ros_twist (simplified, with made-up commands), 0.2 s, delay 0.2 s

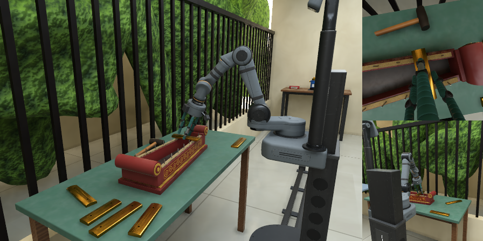R 582 145 121, 39 2 -92, 51 -84 20, 52. Base. Camera -100 1303 526, 50 -83 -24, -86 -52 -1

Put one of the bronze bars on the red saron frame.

twist: {linear: {x: 0.004, y: -0.001, z: -0.007}, angular: {x: 0.01, y: -0.01, z: 0.00}}
gripper: {position: 0.039}
cmd_vel: {linear: {x: 0.000, y: 0.000}, angular: {z: 0.00}}
